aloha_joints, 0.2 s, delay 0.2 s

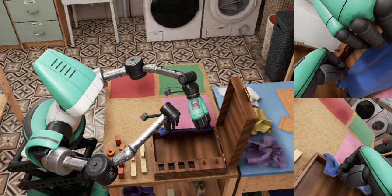R joints 130 22 -79 68 122 -87 -53, 599 -6 116, 9 -4 -100, -24 97 -6, 0, tips 12 41 123, 21 49 125, 3 51 126, -12 47 122, -28 49 109. L joints 130 20 -84 55 110 -66 -47, 739 30 113, 32 2 -95, -23 97 -5, 0, tips 16 -48 124, 23 -58 128, 5 -45 123, -12 -47 122, -28 -49 110. Torso joints 55. Base. Camera 710 -892 1171, -15 70 -70, 98 18 -4
[2.268, 0.351, -1.462, 0.966, 1.912, -1.159, -0.812, 0.00, 0.016, -0.048, 0.124, 0.023, -0.058, 0.128, 0.005, -0.045, 0.123, -0.012, -0.047, 0.122, -0.028, -0.049, 0.110, 2.266, 0.390, -1.372, 1.190, 2.131, -1.523, -0.920, 0.00, 0.012, 0.041, 0.123, 0.021, 0.049, 0.125, 0.003, 0.051, 0.126, -0.012, 0.047, 0.122, -0.028, 0.049, 0.109, 0.055, 0.000, 0.000, 0.000]

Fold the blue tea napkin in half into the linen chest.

[2.226, 0.333, -1.481, 0.979, 1.928, -1.072, -0.823, 0.00, 0.016, -0.063, 0.119, 0.021, -0.043, 0.122, 0.005, -0.044, 0.123, -0.012, -0.047, 0.122, -0.028, -0.050, 0.109, 2.235, 0.442, -1.388, 1.234, 2.096, -1.526, -0.946, 0.00, 0.019, 0.071, 0.108, 0.019, 0.032, 0.117, 0.005, 0.040, 0.121, -0.012, 0.047, 0.122, -0.028, 0.049, 0.109, 0.055, 0.000, 0.000, 0.000]
